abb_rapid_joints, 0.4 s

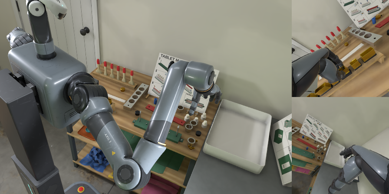R joints -28 66 66 130 88 -96 13, 356 -492 544, 0 0 -100, 100 0 0, 96, tips 17 -13 122, 29 106 123, 6 107 125, -18 107 121. L joints 26 75 -83 118 -7 -54 111, 436 259 107, 2 -1 -100, -97 -22 -2, 7, tips 17 -34 123, 25 -59 125, 6 -58 124, -14 -43 56. Torso joints 836. Base. Camera -326 -771 1161, 60 47 -65, 66 -75 7
T_ROB_R: MoveAbsJ [-27.6,65.5,66.5,129.7,88.4,-95.9,12.5], vmax, fine, tool0;
T_ROB_R: g_MoveTo 96.0;
T_ROB_R: Set_thumb [16.8,-12.7,121.9];
T_ROB_R: Set_index [29.1,106.0,123.5];
T_ROB_R: Set_middle [5.6,107.0,124.6];
T_ROB_R: Set_ring [-18.0,106.8,121.1];
T_ROB_L: MoveAbsJ [25.9,74.6,-83.4,118.4,-6.9,-54.4,110.8], vmax, fine, tool0;
T_ROB_L: g_MoveTo 7.4;
T_ROB_L: Set_thumb [17.1,-34.3,123.0];
T_ROB_L: Set_index [24.5,-58.5,124.8];
T_ROB_L: Set_middle [5.6,-57.9,124.4];
T_ROB_L: Set_ring [-13.6,-43.0,56.0];
Set_torso [835.5];
Set_base [0.0,0.0,0.0];

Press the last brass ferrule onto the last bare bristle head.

T_ROB_L: MoveAbsJ [25.6,73.9,-83.4,117.5,-7.2,-54.2,110.9], vmax, fine, tool0;
T_ROB_L: g_MoveTo 0.0;
T_ROB_L: Set_thumb [22.3,-68.4,106.1];
T_ROB_L: Set_index [22.5,-38.3,115.6];
T_ROB_L: Set_middle [5.6,-40.3,114.5];
T_ROB_L: Set_ring [-13.4,-42.6,56.4];
